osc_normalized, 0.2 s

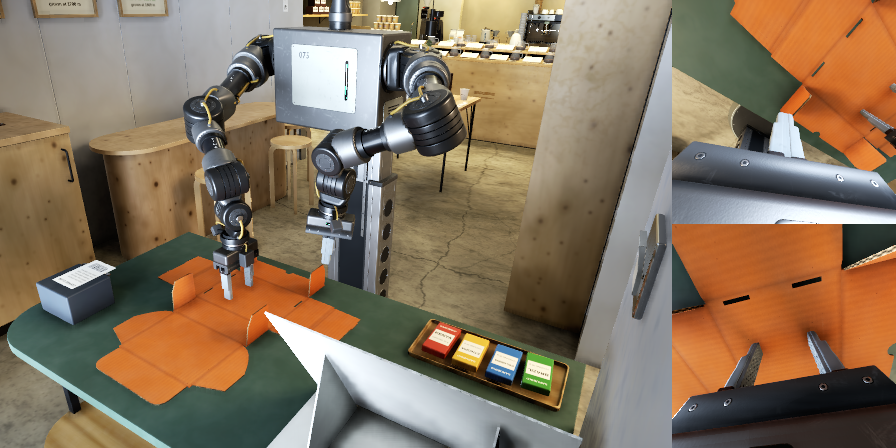R 520 15 15, 0 0 -100, -100 -1 0, 64. L 393 194 99, 3 -10 -99, 44 -89 10, 0. Base. Camera 1262 775 672, -77 -49 -42, -55 84 2

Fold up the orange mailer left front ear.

[0.000, 0.000, 0.000, 0.000, 0.000, 0.000, -0.16, -0.042, -0.017, 0.001, 0.014, 0.029, 0.320, 1.00, 0.000, 0.000, 0.000]
